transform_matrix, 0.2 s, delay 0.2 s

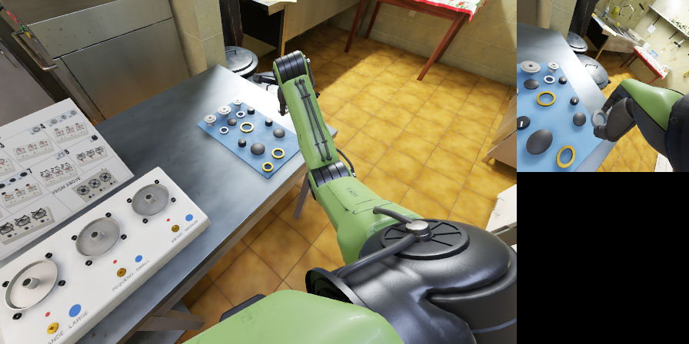R 625 -374 193, 0 0 -100, 77 -63 1, 18, tips 15 24 124, 15 70 125, 7 44 63, -10 43 56. Base. Head -26 54. Camera 116 -32 672, 52 -25 -81, -44 -90 0
matrix: 0.635 0.773 0.004 0.625 0.773 -0.635 -0.004 -0.374 0.000 0.005 -1.000 0.193; gripper: 0.018; thumb: 0.015 0.024 0.124; index: 0.015 0.070 0.125; middle: 0.007 0.044 0.063; ring: -0.010 0.043 0.056
base: 0.000 0.000 0.000
head: -0.451 0.951

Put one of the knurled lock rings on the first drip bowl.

matrix: 0.393 0.919 -0.001 0.642 0.919 -0.393 -0.001 -0.285 -0.001 0.000 -1.000 0.193; gripper: 0.003; thumb: 0.016 0.049 0.116; index: 0.018 0.046 0.117
head: -0.450 0.951
